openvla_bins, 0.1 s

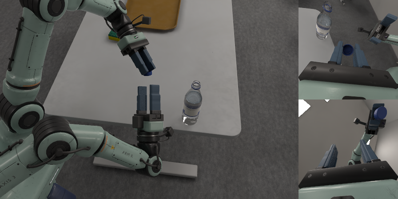R -3 -30 853, 0 -100 3, -51 3 86, 62. L -6 -104 963, 49 87 -1, -60 34 -72, 30. Camera 929, 0 -63 -78

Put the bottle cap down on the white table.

128 128 128 128 128 128 168 128 134 138 137 117 122 69
